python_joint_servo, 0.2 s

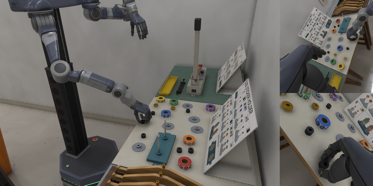R joints 27 46 -79 44 60 -29 -14, 609 -139 17, 0 0 -100, 87 49 0, 20, tips 15 27 124, 24 61 126, 6 62 126, -10 40 66, -21 39 60. L joints 63 84 -67 117 83 -78 18, 436 171 417, 0 0 -100, -82 57 0, 96, tips 15 12 123, 21 -106 124, 4 -106 125, -13 -107 122, -28 -104 102. Torso joints 748. Base. Camera 1079 -1037 697, -42 79 -45, 89 45 -5
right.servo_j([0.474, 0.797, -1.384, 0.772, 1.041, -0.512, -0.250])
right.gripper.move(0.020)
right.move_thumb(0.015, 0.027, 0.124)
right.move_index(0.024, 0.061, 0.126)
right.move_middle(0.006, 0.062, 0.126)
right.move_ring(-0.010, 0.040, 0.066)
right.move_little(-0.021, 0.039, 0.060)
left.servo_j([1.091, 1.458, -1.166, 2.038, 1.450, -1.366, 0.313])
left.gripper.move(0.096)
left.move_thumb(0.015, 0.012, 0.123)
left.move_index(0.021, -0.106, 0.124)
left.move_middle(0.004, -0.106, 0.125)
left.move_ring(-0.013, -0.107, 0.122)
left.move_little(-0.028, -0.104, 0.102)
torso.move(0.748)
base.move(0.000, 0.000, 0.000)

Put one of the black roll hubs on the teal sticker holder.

right.gripper.move(0.004)
right.move_thumb(0.015, 0.031, 0.123)
right.move_index(0.024, 0.059, 0.125)
right.move_middle(0.006, 0.060, 0.125)
right.move_little(-0.021, 0.039, 0.059)
